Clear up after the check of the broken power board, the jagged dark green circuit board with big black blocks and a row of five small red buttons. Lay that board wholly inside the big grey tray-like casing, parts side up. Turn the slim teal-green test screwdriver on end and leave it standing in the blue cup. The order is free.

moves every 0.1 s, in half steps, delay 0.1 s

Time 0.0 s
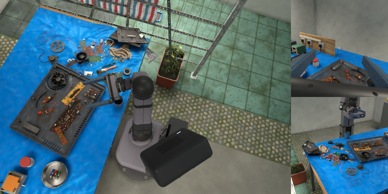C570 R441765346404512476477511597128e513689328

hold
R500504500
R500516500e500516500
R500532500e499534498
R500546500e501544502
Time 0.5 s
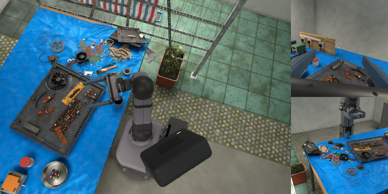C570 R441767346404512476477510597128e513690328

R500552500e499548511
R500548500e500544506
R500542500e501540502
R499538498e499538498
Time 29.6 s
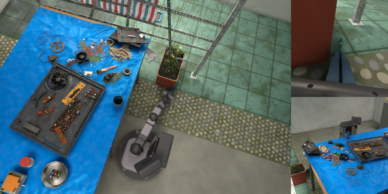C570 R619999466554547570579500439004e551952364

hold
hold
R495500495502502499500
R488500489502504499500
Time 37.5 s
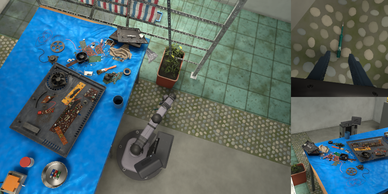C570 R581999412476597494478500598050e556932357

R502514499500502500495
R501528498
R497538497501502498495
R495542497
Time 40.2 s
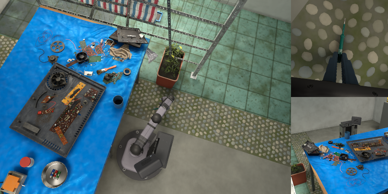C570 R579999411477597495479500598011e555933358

R500484500
hold
hold
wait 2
R500494500
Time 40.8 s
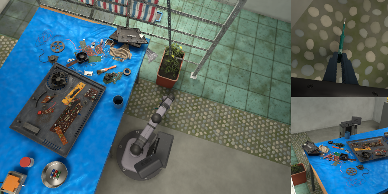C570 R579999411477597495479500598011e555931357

R500488500e500486500
R500480500e500478500
R500476500e500474500
R500470500e500468500
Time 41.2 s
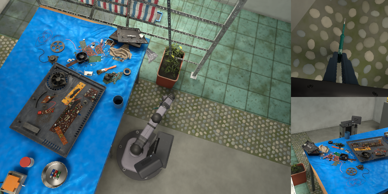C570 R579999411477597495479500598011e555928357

R500462500e500462500
R500458500e500458500
R500452500e499454498
R500446500e499452498
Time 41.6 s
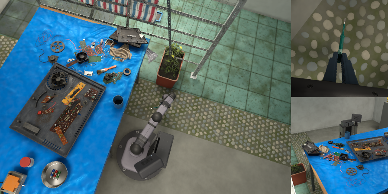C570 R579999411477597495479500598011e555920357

R500452500e499456498
R499458498e500460500
R499464498e500462500
R500462500e500462500
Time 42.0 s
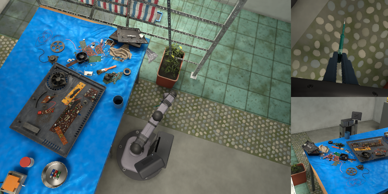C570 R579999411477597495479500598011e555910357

R500460500e500462500
R500462500e500462500
R500464500e500462500
R500462500e500462500
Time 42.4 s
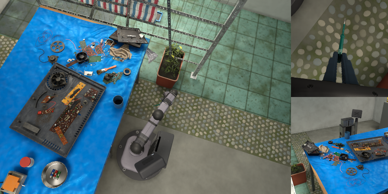C570 R579997411477597495479500598011e555899357

R500460500e500462500
R500464500e500464500
R500466500e500464500
R500464500e500462500
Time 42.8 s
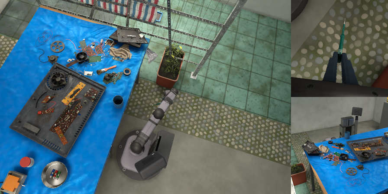C570 R579988411477597495479500598011e555891357

R500462500e500460500
R500458500e500458500
R500458500e500458500
R500456500e500458500
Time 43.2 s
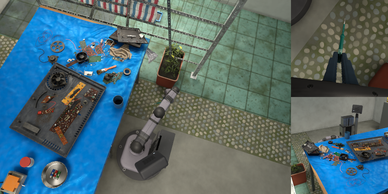C570 R579980411477597495479500598011e555884357

R500458500e500460500
R500460500e500460500
R500462500e500460500
R500458500e500458500
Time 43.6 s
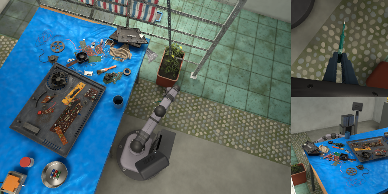C570 R579971411477597495479500598011e555875357

R498458501e500458500
R500458500e500458500
R500460500e500460500
R500460500e502460499
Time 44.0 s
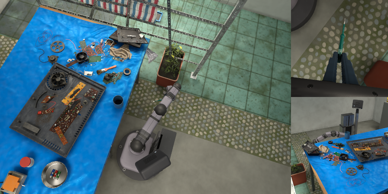C570 R579962411477597495479500598011e555866357

R500458500e500458500
R500458500e500458500
R500458500e500458500
R500458500e500458500
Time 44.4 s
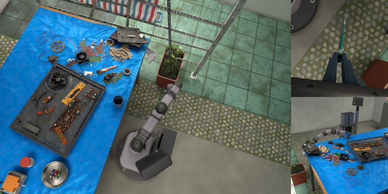C570 R579953411477597495479500598011e555857357

R500458500e500458500
R500458500e500458500
R500458500e500458500
R500458500e500458500
